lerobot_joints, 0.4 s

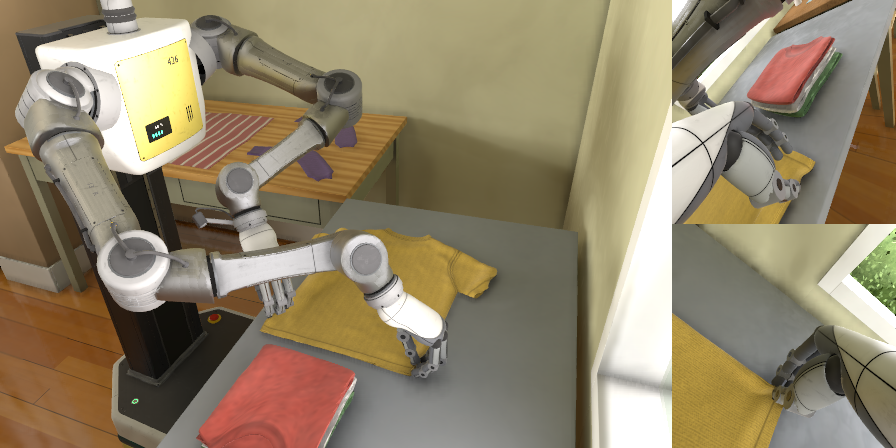R joints 51 37 -53 78 37 -63 47, 788 -218 26, -5 0 -100, 100 4 -5, 0, tips 18 46 133, 25 59 135, 6 58 135, -11 54 131. L joints 79 11 -96 107 31 -72 94, 482 -215 57, 0 0 -100, -83 55 0, 34, tips 14 -26 134, 25 -76 136, 7 -76 135, -11 -77 131. Torso joints 702. Base. Camera 964 -834 700, -39 76 -53, 90 43 -5
{"right_j1.pos": 50.9, "right_j2.pos": 36.5, "right_j3.pos": -53.0, "right_j4.pos": 77.6, "right_j5.pos": 37.2, "right_j6.pos": -62.9, "right_j7.pos": 47.1, "right_grip.pos": 0, "right_thumb_x.pos": 17.9, "right_thumb_y.pos": 45.8, "right_thumb_z.pos": 133.0, "right_index_x.pos": 24.6, "right_index_y.pos": 59.1, "right_index_z.pos": 135.1, "right_middle_x.pos": 6.5, "right_middle_y.pos": 57.9, "right_middle_z.pos": 134.5, "right_ring_x.pos": -11.0, "right_ring_y.pos": 53.8, "right_ring_z.pos": 131.2, "left_j1.pos": 78.7, "left_j2.pos": 10.9, "left_j3.pos": -96.3, "left_j4.pos": 107.0, "left_j5.pos": 31.2, "left_j6.pos": -71.8, "left_j7.pos": 94.1, "left_grip.pos": 33, "left_thumb_x.pos": 14.4, "left_thumb_y.pos": -25.7, "left_thumb_z.pos": 134.5, "left_index_x.pos": 24.9, "left_index_y.pos": -76.1, "left_index_z.pos": 135.7, "left_middle_x.pos": 6.8, "left_middle_y.pos": -76.1, "left_middle_z.pos": 135.3, "left_ring_x.pos": -11.3, "left_ring_y.pos": -76.8, "left_ring_z.pos": 131.5, "t1.pos": 702.0, "forward.pos": 0.0, "left.pos": 0.0, "turn_left.pos": 0.0}

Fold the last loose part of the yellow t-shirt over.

{"right_j1.pos": 50.9, "right_j2.pos": 36.4, "right_j3.pos": -53.1, "right_j4.pos": 77.5, "right_j5.pos": 37.1, "right_j6.pos": -62.8, "right_j7.pos": 47.2, "right_grip.pos": 0, "right_thumb_x.pos": 18.9, "right_thumb_y.pos": 56.2, "right_thumb_z.pos": 129.3, "right_index_x.pos": 23.2, "right_index_y.pos": 51.3, "right_index_z.pos": 132.1, "right_middle_x.pos": 6.0, "right_middle_y.pos": 56.3, "right_middle_z.pos": 132.9, "right_ring_x.pos": -11.0, "right_ring_y.pos": 53.7, "right_ring_z.pos": 131.2, "left_j1.pos": 82.4, "left_j2.pos": 19.9, "left_j3.pos": -92.6, "left_j4.pos": 116.5, "left_j5.pos": 35.9, "left_j6.pos": -72.7, "left_j7.pos": 91.6, "left_grip.pos": 33, "left_thumb_x.pos": 14.6, "left_thumb_y.pos": -26.3, "left_thumb_z.pos": 134.5, "left_index_x.pos": 24.8, "left_index_y.pos": -76.2, "left_index_z.pos": 135.7, "left_middle_x.pos": 6.8, "left_middle_y.pos": -75.5, "left_middle_z.pos": 135.4, "left_ring_x.pos": -11.3, "left_ring_y.pos": -76.9, "left_ring_z.pos": 131.4, "t1.pos": 702.9, "forward.pos": 0.0, "left.pos": 0.0, "turn_left.pos": 0.0}
